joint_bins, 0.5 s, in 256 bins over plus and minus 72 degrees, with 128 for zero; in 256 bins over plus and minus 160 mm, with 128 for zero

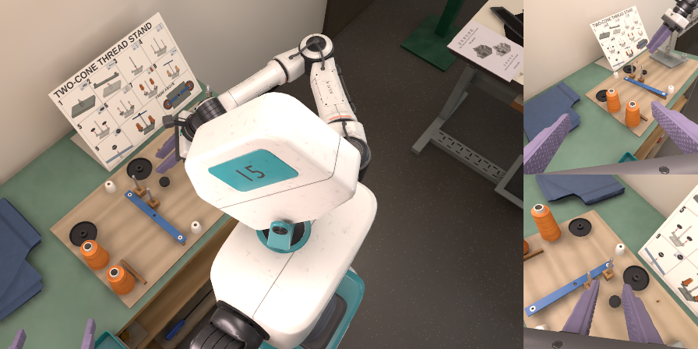R joints 90 51 -97 119 -115 53 37, 510 -104 178, 47 38 -80, 63 -78 1, 36. L joints -14 52 57 119 -71 94 -33, 367 375 317, 56 -63 -54, -75 -67 1, 128. Torso joints 392. Base. Camera -78 318 1334, 25 -41 -88, -84 -54 1

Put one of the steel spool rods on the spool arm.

106 130 125 124 102 90 119 73 128 128 128 128 128 128 128 255 128 128 128 128
